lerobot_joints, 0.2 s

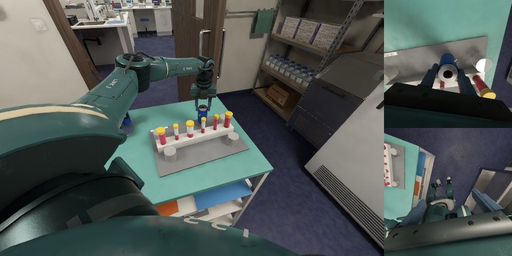R joints 162 34 -115 91 -32 110 -126, 311 -168 555, 0 0 -100, 0 -100 0, 110. L joints 88 46 -101 53 -83 78 -134, 578 423 117, 1 -1 -100, 64 -76 1, 48. Torso joints 476. Base. Head 42 43. Camera 92 56 549, 54 49 -68, 67 -74 0
{"right_j1.pos": 162.4, "right_j2.pos": 33.6, "right_j3.pos": -115.0, "right_j4.pos": 90.6, "right_j5.pos": -31.8, "right_j6.pos": 110.0, "right_j7.pos": -126.0, "right_grip.pos": 100, "left_j1.pos": 88.2, "left_j2.pos": 45.9, "left_j3.pos": -101.5, "left_j4.pos": 52.8, "left_j5.pos": -82.7, "left_j6.pos": 78.4, "left_j7.pos": -133.6, "left_grip.pos": 43, "t1.pos": 476.3, "forward.pos": 0.0, "left.pos": 0.0, "turn_left.pos": 0.0, "pan.pos": 42.1, "tilt.pos": 43.0}

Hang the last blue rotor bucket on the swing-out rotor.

{"right_j1.pos": 162.4, "right_j2.pos": 33.9, "right_j3.pos": -115.1, "right_j4.pos": 91.4, "right_j5.pos": -31.9, "right_j6.pos": 109.5, "right_j7.pos": -125.7, "right_grip.pos": 100, "left_j1.pos": 92.1, "left_j2.pos": 53.9, "left_j3.pos": -102.6, "left_j4.pos": 62.0, "left_j5.pos": -83.2, "left_j6.pos": 80.3, "left_j7.pos": -129.0, "left_grip.pos": 32, "t1.pos": 479.6, "forward.pos": 0.1, "left.pos": 0.0, "turn_left.pos": 0.0, "pan.pos": 41.9, "tilt.pos": 43.0}
